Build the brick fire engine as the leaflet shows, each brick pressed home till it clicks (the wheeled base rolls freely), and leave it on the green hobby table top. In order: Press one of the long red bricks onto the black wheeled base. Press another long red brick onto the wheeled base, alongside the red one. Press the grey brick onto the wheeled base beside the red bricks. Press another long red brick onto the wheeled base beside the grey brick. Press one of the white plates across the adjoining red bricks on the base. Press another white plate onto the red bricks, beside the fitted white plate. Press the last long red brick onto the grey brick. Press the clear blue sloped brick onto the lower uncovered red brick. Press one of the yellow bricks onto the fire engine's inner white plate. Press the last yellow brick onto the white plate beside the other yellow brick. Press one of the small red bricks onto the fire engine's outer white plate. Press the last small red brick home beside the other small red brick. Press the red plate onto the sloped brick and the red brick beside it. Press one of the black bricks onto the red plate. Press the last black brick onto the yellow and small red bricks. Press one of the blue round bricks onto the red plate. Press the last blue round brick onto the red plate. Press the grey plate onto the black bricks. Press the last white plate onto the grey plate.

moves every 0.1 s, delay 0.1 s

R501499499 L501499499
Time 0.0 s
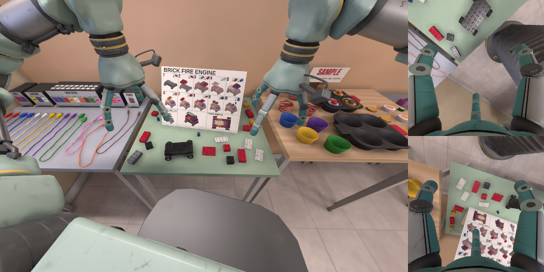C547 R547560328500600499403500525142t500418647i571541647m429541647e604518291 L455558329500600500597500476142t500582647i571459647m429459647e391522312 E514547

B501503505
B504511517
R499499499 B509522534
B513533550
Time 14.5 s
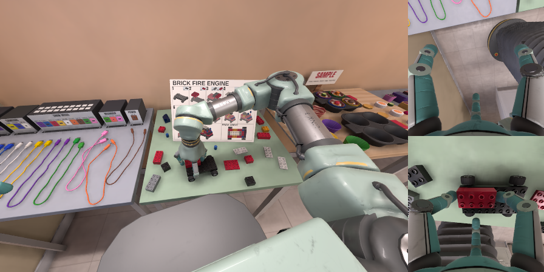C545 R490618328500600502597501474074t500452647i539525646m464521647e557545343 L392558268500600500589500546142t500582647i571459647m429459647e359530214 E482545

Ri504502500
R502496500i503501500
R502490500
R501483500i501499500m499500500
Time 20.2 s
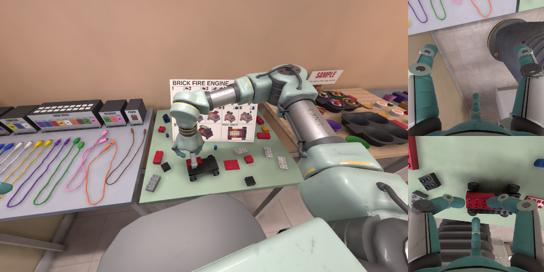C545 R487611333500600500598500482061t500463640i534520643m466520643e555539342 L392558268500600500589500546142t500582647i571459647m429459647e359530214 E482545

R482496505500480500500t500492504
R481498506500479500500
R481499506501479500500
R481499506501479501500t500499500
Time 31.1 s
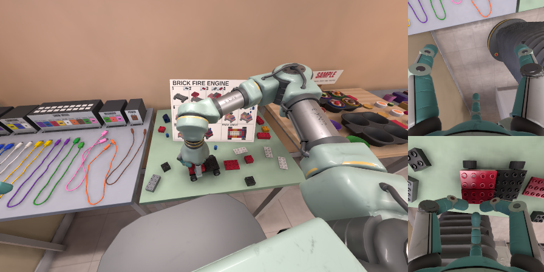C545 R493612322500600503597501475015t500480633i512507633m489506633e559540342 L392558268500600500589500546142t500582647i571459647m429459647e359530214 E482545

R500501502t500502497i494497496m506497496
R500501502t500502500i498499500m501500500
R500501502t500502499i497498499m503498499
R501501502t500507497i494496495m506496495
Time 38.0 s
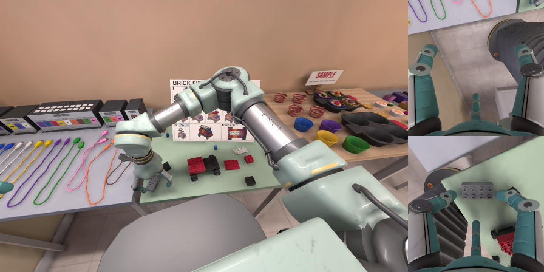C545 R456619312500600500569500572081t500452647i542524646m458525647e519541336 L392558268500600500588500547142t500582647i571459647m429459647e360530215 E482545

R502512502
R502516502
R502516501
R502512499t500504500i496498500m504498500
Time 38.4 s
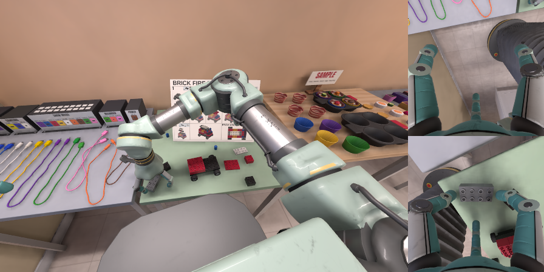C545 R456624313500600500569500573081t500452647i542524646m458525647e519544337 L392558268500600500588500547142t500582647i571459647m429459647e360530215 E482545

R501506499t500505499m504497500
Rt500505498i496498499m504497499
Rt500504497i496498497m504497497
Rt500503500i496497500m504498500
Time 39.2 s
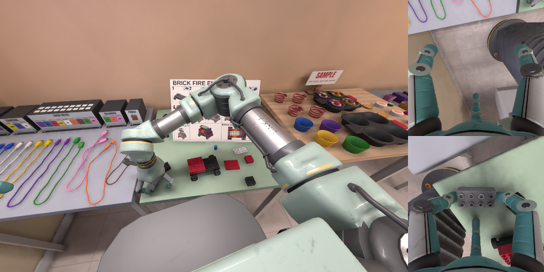C545 R456626313500600500569500573068t500457645i537523646m466519646e519545337 L392558268500600500588500547142t500582647i571459647m429459647e360530215 E482545

R529472499500493500500
R543462499500490500500
R556459503500487500500
R565464507500485500500
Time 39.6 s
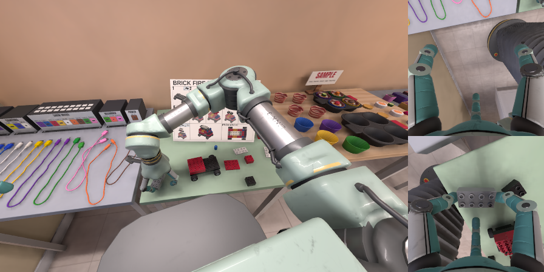C545 R466617312500600500563500578067t500457645i537523646m468519645e530536339 L392558268500600500588500547142t500582647i571459647m429459647e360530215 E482545

R568476514500483500500
R568487520500483500500
R566495528500483499500 L501499499
R562498533500484499500
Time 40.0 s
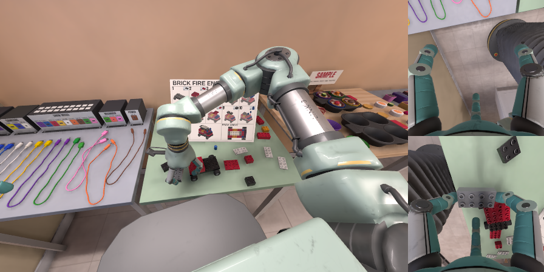C545 R488610318499600500547500588067t500457645i537523646m468519645e554530340 L392558268500600500588500547142t500582647i571459647m429459647e359530215 E482545

R555499536500484499500
R546500535500486500500
R533502528500489500500i496494498
R522504520500493500500
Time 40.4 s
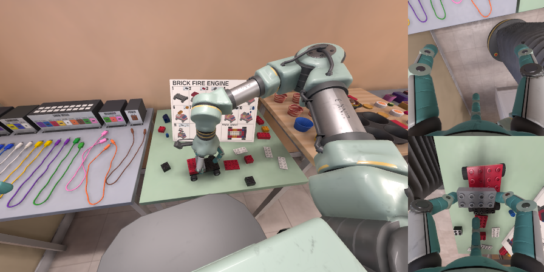C545 R505610329500600499530501595067t500457645i537523646m468519645e573529337 L392558268500600500588500547142t500582647i571459647m429459647e359530214 E482545

R511504511
R505503505
R501502501501500499500
hold
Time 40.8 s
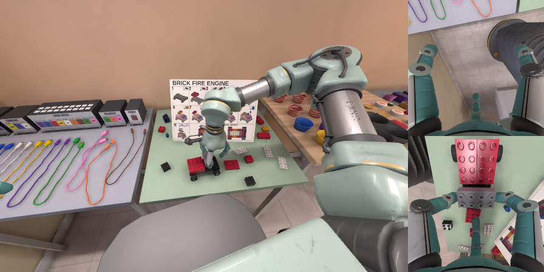C545 R509611334500600499526501597067t500457645i537523645m468519645e576530337 L392558268500600500588500547142t500582647i571459647m429459647e359530214 E482545

hold
hold
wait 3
R501501499500499502500
R501503499499499502500
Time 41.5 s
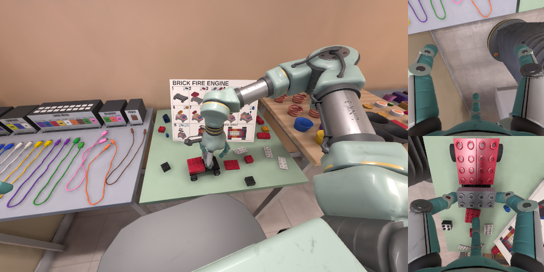C545 R509612334501600500526500597067t500457645i537523645m468519645e575529337 L392558268500600500588500547142t500582647i571459647m429459647e359530214 E482545

R501508499499499503500
R501511500499499503500
R501512500
R501509499
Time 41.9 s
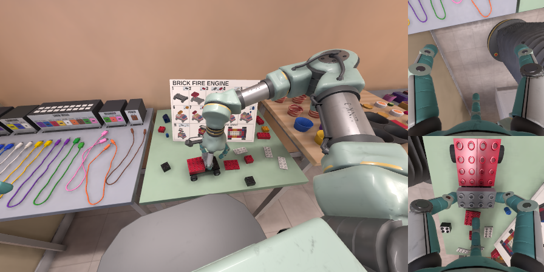C545 R509615334497600499525502597067t500457645i537523645m468519645e577533337 L392558268500600500588500547142t500582647i571459647m429459647e359530214 E482545

R501505499
R501503499
R500503499
R500503499
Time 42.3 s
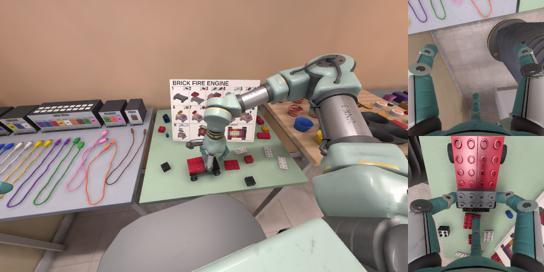C545 R509617333497600499524502597067t500457645i537523645m468519645e577534337 L392558268500600500588500547142t500582647i571459647m429459647e359530214 E482545

hold
hold
hold
hold
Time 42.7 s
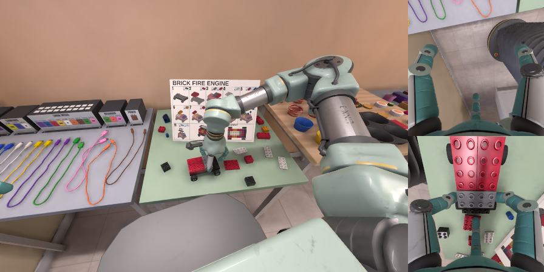C545 R509618333497600499524502597067t500457645i537523645m468519645e577534338 L392558268500600500588500547142t500582647i571459647m429459647e359530214 E482545

hold
Rt500502500i498497500
Rt500501500i499500500
Rt500498502i501501502m499501502
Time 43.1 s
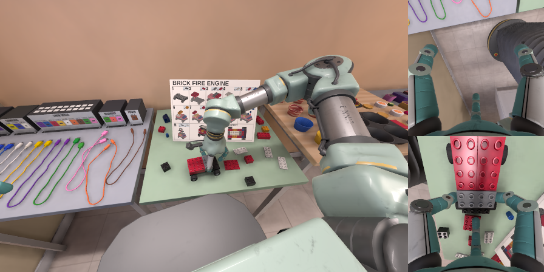C545 R509618333497600499524502597067t500457645i537523645m468519645e577534338 L392558268500600500588500547142t500582647i571459647m429459647e359530214 E482545

Rt500497502i503501502m497502502
Rt500496501i504501501m496502501
Rt500497500i503501500m497502500
Ri502500500m496502500
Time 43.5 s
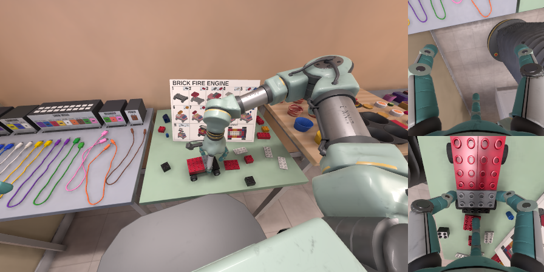C545 R509618333497600499524502597075t500453647i541525647m464521647e577534338 L392558268500600500588500547142t500582647i571459647m429459647e359530214 E482545

Rm496502500
R501496499m496502500
R501489499m497502500
R501483500
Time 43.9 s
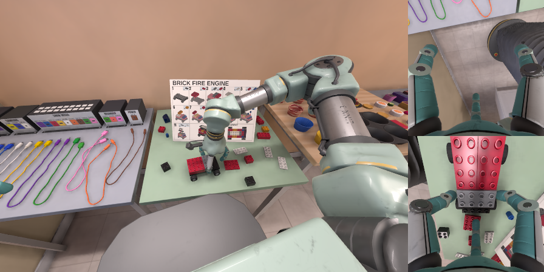C545 R509617333497600499524502597079t500452646i542524647m460523647e577534337 L392558268500600500588500547142t500582647i571459647m429459647e359530214 E482545

R501479500
R501483499t500509495i493496495m508496493
Rt500512491i490494491m510494489
R500496499t500511490i490494489m511493487
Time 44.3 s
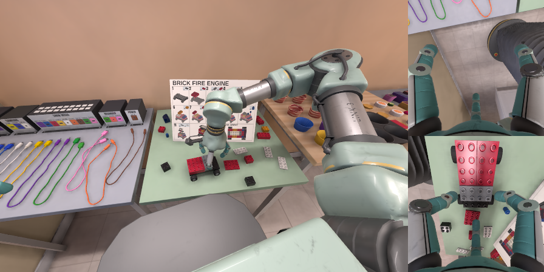C545 R509611333497600499524502597064t500460642i535521642m467519641e577530337 L392558268500600500588500547142t500582647i571459647m429459647e359530214 E482545

R499499499t500512491i489494490m510494492
R499500499i490494494m510494496
R498501498500500499500t500506497i490494497m509495499
Ri491494499m511494500
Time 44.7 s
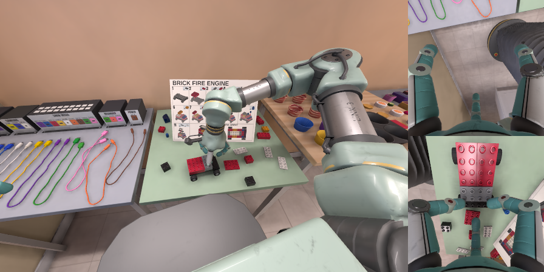C545 R508612333497600499524502597037t500472633i523513633m479512633e577531337 L392558268500600500588500547142t500582647i571459647m429459647e359530214 E482545

R498501498t500503500i489494500m510494500
R499501499t500505500i490494500m505497500
R498502499t500510500i495497500m505497500
R498502499t500512500i497498500
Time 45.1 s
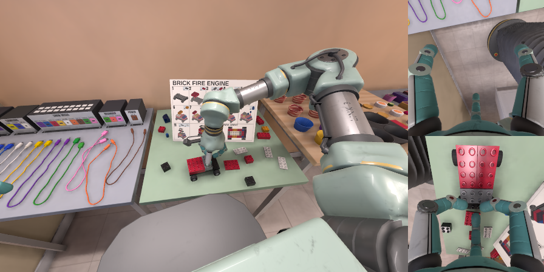C545 R507612333498600499524502597018t500478633i512507633m487507633e575531337 L392558268500600500588500547142t500582647i571459647m429459647e359530214 E482545

R498501498501500499500t500501499i498499499m502499499
R499501498t500503497i492495495m508495495
R499501498t500502499i499500499m501500499
R499501499t500506498i495497497m505497497
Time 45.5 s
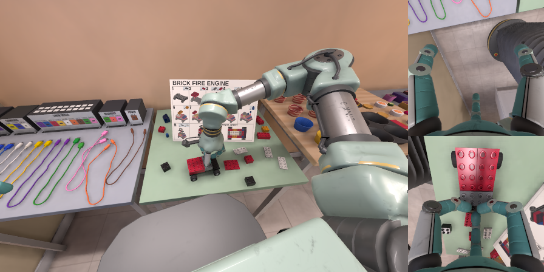C545 R506613333499600500524501597006t500484631i507504630m492504631e573531338 L392558268500600500588500547142t500582647i571459647m429459647e359530214 E482545

R498501499t500501501i503502502m497502502
R498501499t500501500i499500500m501500500
R498501499t500504498i495497496m505497496
R498501499500500499500t500500501i501500501m500500501
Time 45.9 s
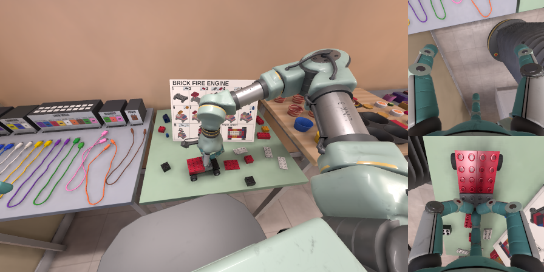C545 R505614333499600500524501597004t500488631i507504630m493504630e572531338 L392558268500600500588500547142t500582647i571459647m429459647e359530214 E482545

R498501499t500500502i503502502m497502502
R499501498
R499501498
hold
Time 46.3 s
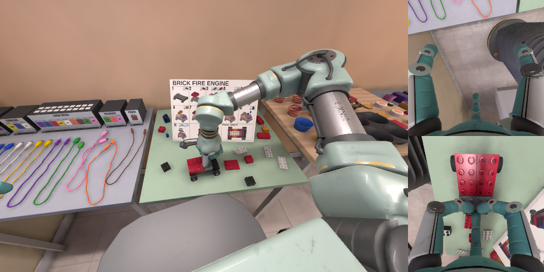C545 R505615332500600500524500597008t500487633i510506632m490505632e571532339 L392558268500600500588500547142t500582647i571459647m429459647e359530214 E482545

R499500499
R500501499
R500502499
R501505499
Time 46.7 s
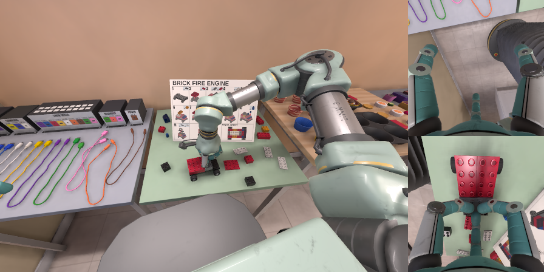C545 R504615332500600500524500597008t500487633i510506632m490506632e570532339 L392558268500600500588500547142t500582647i571459647m429459647e359530214 E482545

R501509499
R501513499
R501515500
R502517500
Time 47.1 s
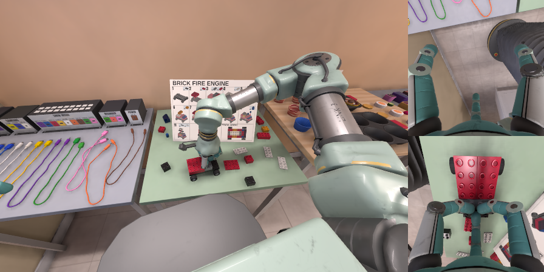C545 R504617333499600500524500597006t500489631i509506631m491505631e570534340 L392558268500600500588500547142t500582647i571459647m429459647e359530215 E482545

R503517500t500500501i500500501m500500501
R503516500500500499500t500501501i498498500m503499500
Rt500503500i495497498m505497498
Rt500503500i494497498m506497498
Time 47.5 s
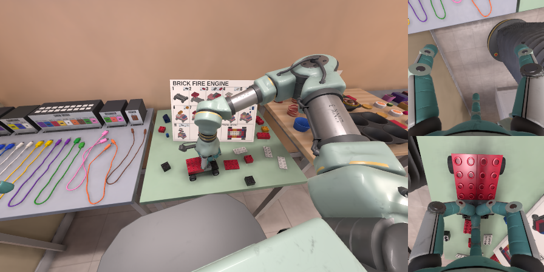C545 R503618333499600501524500597002t500491628i508504628m492504628e569535340 L392558268500600500588500547142t500582647i571459647m429459647e359530216 E482545

hold
Ri494497498m507497498
hold
R504510500
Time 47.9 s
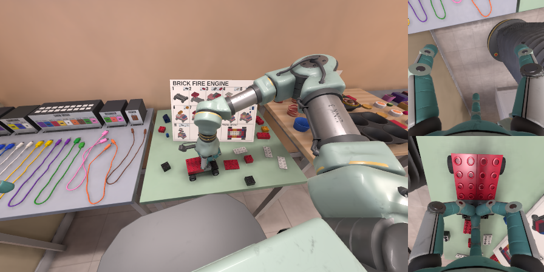C545 R503618333499600501524500597002t500491628i507504628m492504628e569534340 L392558268500600500588500547142t500582647i571459647m429459647e359530216 E482545

R504504500t500504500
R504500500
R503498499
R502495499t500502499i495498497m506498497
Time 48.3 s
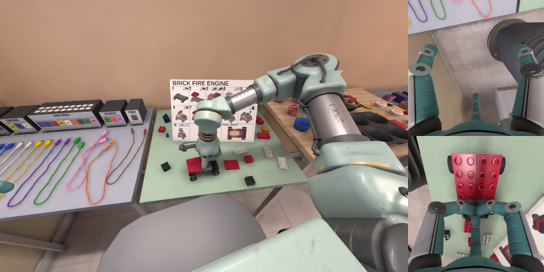C545 R504618333500600500524500597001t500491629i507504629m492503630e569534339 L392558268500600500588500547142t500582647i571459647m429459647e359530215 E482545

R502490499t500499501i499500500m501500500
R505485500500502500500t500490503i509505503m492505502
R510482502500506500500t500485503i515508504m487509503
R521485507500514500500
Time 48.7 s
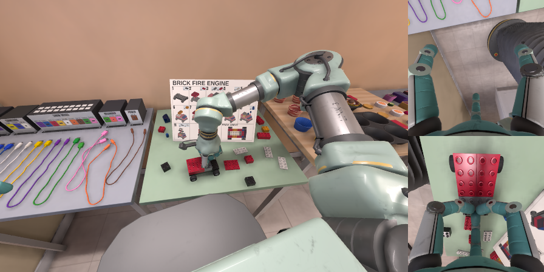C545 R505614333500600500526500596016t500482632i513507632m487508631e571531338 L392558268500600500588500547142t500582647i571459647m429459647e359530214 E482545

R535489513500523500500
R549494519500533500500i503502500
R561497522500541500500m499500500
R567499525500546500500
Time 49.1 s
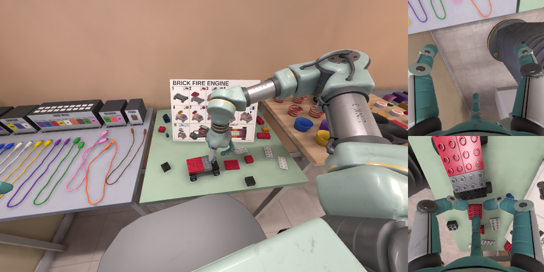C545 R519611338500600500556500583032t500476633i521512633m480512633e586532334 L392558268500600500588500547142t500582647i571459647m429459647e359530214 E482545

R570499526500548500500
R571499526500548500500
R571499526500548500500
R570499527500548499500
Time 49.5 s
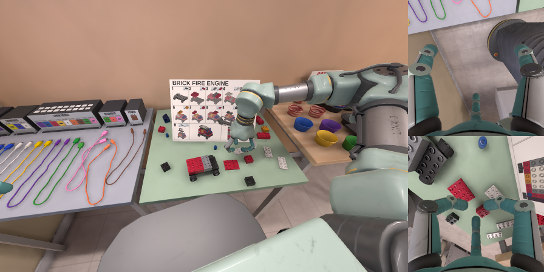C545 R542611347499600499592501540032t500476633i521512633m480512633e606536323 L392558268500600500588500547142t500582647i571459647m429459647e359530214 E482545

R570499528500548499500
R569499528500548499500
R569499528501549499500
R565499530501548499500
